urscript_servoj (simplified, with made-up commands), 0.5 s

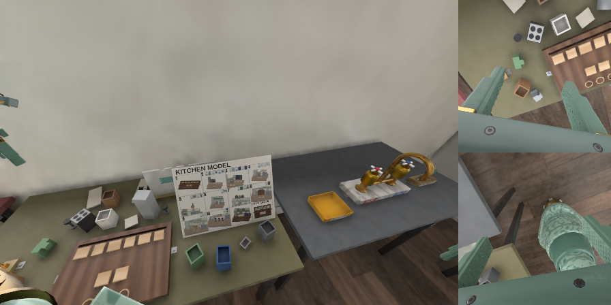R joints 115 93 -113 125 -126 110 -114, 309 -425 303, 0 0 -100, -93 -36 0, 110. L joints 25 104 -25 64 140 -116 -1, 260 724 404, -1 1 -100, -13 -99 -1, 70. Torso joints 475. Base. Head 16 38. Camera 111 25 685, 76 22 -61, 28 -96 0
right: servoj([2.0024, 1.6146, -1.9699, 2.1759, -2.2064, 1.9173, -1.9955])
right: rq_move(0)
left: servoj([0.4400, 1.8185, -0.4439, 1.1110, 2.4512, -2.0193, -0.0091])
left: rq_move(93)
set_torso([0.475])
set_base([0.000, 0.000, 0.0000])
set_head([0.2844, 0.6605])

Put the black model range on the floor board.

left: servoj([0.5477, 1.7041, -0.9084, 1.1496, 2.2762, -1.5057, -0.2382])
set_base([0.000, 0.000, -0.0003])
